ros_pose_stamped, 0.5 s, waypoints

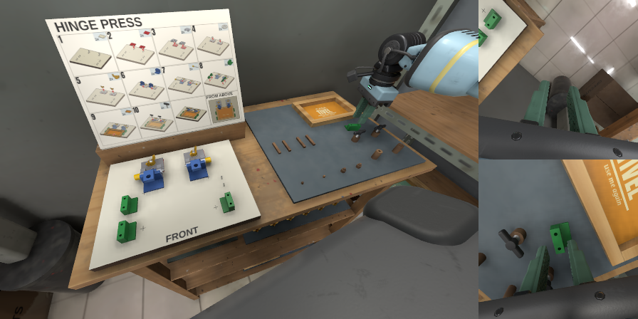R 481 -633 63, 0 0 -100, 91 -42 0, 26. L 401 308 244, 0 0 -100, -42 91 0, 25. Base. Head -26 48. Camera 197 -35 422, 60 -29 -74, -44 -90 0
right_pose: {position: {x: 0.4813, y: -0.6334, z: 0.0628}, orientation: {x: 0.844, y: 0.537, z: 0.002, w: 0.001}}
right_gripper: {position: 0.0257}
left_pose: {position: {x: 0.4012, y: 0.3078, z: 0.2439}, orientation: {x: -0.216, y: 0.976, z: 0.002, w: 0.000}}
left_gripper: {position: 0.0251}
base: {forward: 0.0000, left: 0.0000, turn_left: 0.000}
head: {pan: -0.455, tilt: 0.838}

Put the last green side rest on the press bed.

right_pose: {position: {x: 0.4828, y: -0.6317, z: 0.0306}, orientation: {x: 0.845, y: 0.535, z: 0.000, w: -0.001}}
left_pose: {position: {x: 0.4015, y: 0.3081, z: 0.2437}, orientation: {x: -0.216, y: 0.976, z: 0.002, w: 0.000}}
base: {forward: 0.0000, left: 0.0001, turn_left: 0.000}
head: {pan: -0.452, tilt: 0.838}
